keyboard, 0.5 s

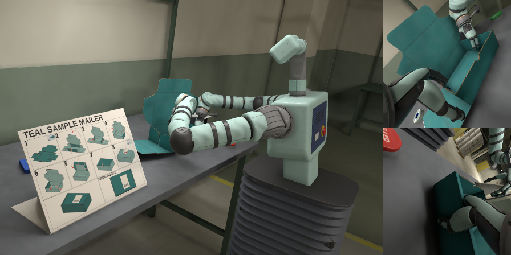R 104 639 1750, -22 97 7, -13 5 -99, 1, tips 20 36 103, 18 53 105, 4 45 103. L -3 543 1510, -5 99 11, 36 12 -93, 70, tips 13 2 104, 17 -81 105, 4 -81 105. Base. Camera 1441, 4 32 95, 99 -14 0

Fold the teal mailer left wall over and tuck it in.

R> x1 thumb -1 0 0 L> d26 f59 w4 B 0 0 0.1
